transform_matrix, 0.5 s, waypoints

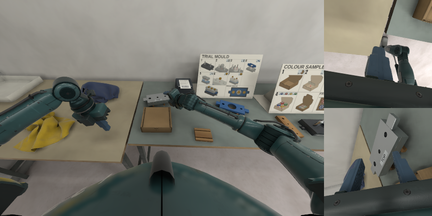R 625 -38 104, 76 44 -48, -22 -53 -82, 52. L 376 240 141, 0 -21 -98, 0 -98 21, 0. Base. Head 0 46. Camera 110 0 537, 70 0 -72, 0 -100 0
right matrix: 0.618 -0.215 0.756 0.625 -0.725 -0.529 0.441 -0.038 0.306 -0.821 -0.483 0.104; gripper: 0.052
left matrix: 1.000 -0.003 0.001 0.376 -0.003 -0.977 -0.212 0.240 0.002 0.212 -0.977 0.141; gripper: 0.000
base: 0.000 0.000 0.000
head: -0.001 0.801

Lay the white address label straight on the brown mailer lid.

right matrix: 0.325 -0.330 0.886 0.637 -0.931 -0.279 0.238 -0.061 0.168 -0.902 -0.398 0.106; gripper: 0.043
left matrix: 1.000 -0.003 0.001 0.376 -0.003 -0.977 -0.211 0.240 0.002 0.211 -0.977 0.140
